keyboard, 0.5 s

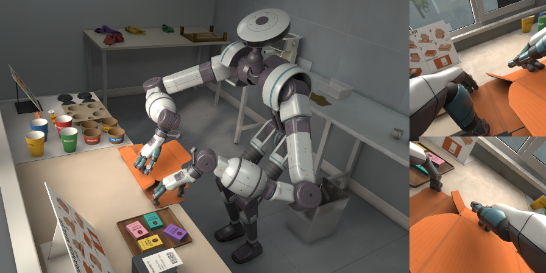R -133 1000 1448, 16 98 10, -85 19 -50, 0, tips 84 118 99, 34 101 131, 7 96 131. L -49 1009 1261, -15 97 20, 86 3 51, 90, tips 22 -4 154, 30 -115 154, 7 -115 153. Base. Camera 1784, 5 48 87, 99 -11 0

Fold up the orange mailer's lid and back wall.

R> f8 index 0 0 -1 middle 0 4 -1 L> z3
